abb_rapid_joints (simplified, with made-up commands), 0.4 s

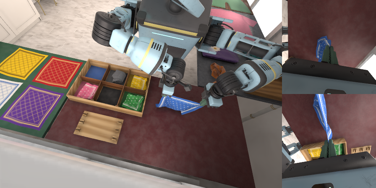R joints 133 3 -106 95 113 -74 -5, 404 57 210, -5 1 -100, 100 0 -5, 2. L joints 136 59 -112 122 102 -84 -21, 402 271 204, -5 0 -100, 99 15 -5, 2. Torso joints 443. Base. Camera 788 -37 793, -51 -4 -86, -22 97 9
T_ROB_R: MoveAbsJ [133.4,3.2,-106.1,95.3,113.5,-73.8,-4.8], v10, fine, tool0;
T_ROB_R: g_MoveTo 1.7;
T_ROB_L: MoveAbsJ [136.3,58.6,-112.3,122.3,101.9,-83.7,-21.0], v10, fine, tool0;
T_ROB_L: g_MoveTo 1.7;
Set_torso [443.0];
Set_base [0.0,0.0,0.0];

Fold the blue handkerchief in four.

T_ROB_R: MoveAbsJ [127.2,1.4,-108.9,85.9,111.0,-73.4,-11.8], v150, fine, tool0;
T_ROB_R: g_MoveTo 0.0;
T_ROB_L: MoveAbsJ [129.7,53.8,-113.5,112.8,98.6,-79.8,-25.5], v150, fine, tool0;
T_ROB_L: g_MoveTo 0.0;
Set_base [-0.1,-0.1,0.0];
